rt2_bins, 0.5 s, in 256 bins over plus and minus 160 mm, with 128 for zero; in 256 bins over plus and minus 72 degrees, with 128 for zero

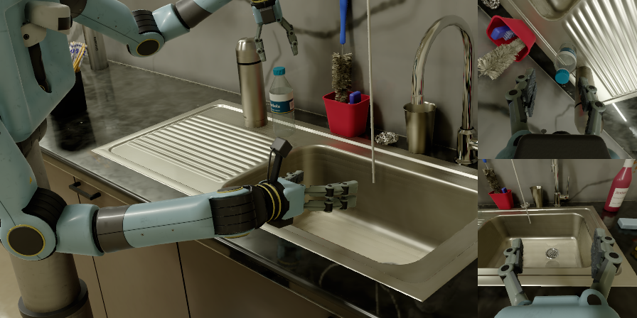R 582 -52 150, 67 71 -20, 73 -69 0, 100. L 502 537 231, 16 13 -98, -99 -3 -16, 67. Camera 542 -1125 698, -10 91 -41, 99 5 -11

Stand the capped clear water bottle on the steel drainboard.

0 128 128 128 128 128 128 9 137 75 131 154 102 95 70
